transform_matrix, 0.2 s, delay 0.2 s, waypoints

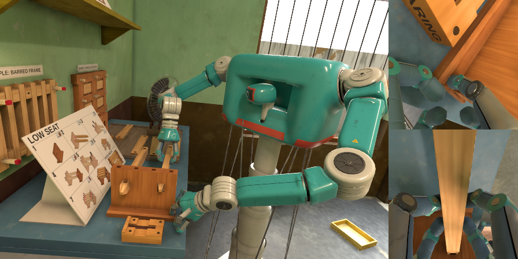R 406 -183 116, 19 25 -95, -11 97 23, 27, tips 0 -20 121, 21 0 122, 0 20 122, -21 0 122. L 493 -8 30, 21 -71 -67, 81 -26 52, 6, tips 0 0 123, 19 0 91, 0 -19 91, -19 0 91. Base. Camera 866 456 505, -64 -70 -31, -76 65 10
right matrix: -0.975 -0.108 0.194 0.406 -0.058 0.967 0.250 -0.183 -0.214 0.232 -0.949 0.116; gripper: 0.027; thumb: 0.000 -0.020 0.121; index: 0.021 0.000 0.122; middle: 0.000 0.020 0.122; ring: -0.021 0.000 0.122
left matrix: 0.550 0.809 0.206 0.493 0.654 -0.264 -0.709 -0.008 -0.519 0.524 -0.675 0.030; gripper: 0.006; thumb: 0.000 0.000 0.123; index: 0.019 0.000 0.091; middle: 0.000 -0.019 0.091; ring: -0.019 0.000 0.091
base: 0.000 0.000 0.000

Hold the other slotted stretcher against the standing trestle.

right matrix: -0.975 -0.113 0.194 0.429 -0.065 0.969 0.239 -0.157 -0.215 0.220 -0.952 0.116; gripper: 0.012; thumb: 0.000 0.001 0.109; index: -0.011 0.000 0.100; middle: 0.000 -0.013 0.099; ring: 0.010 0.000 0.101
left matrix: 0.547 0.813 0.198 0.492 0.659 -0.273 -0.701 -0.007 -0.516 0.514 -0.685 0.027; gripper: 0.003; thumb: 0.000 -0.003 0.122; index: 0.019 0.000 0.092; middle: 0.000 -0.020 0.091; ring: -0.019 0.000 0.092
base: 0.001 0.000 -0.001
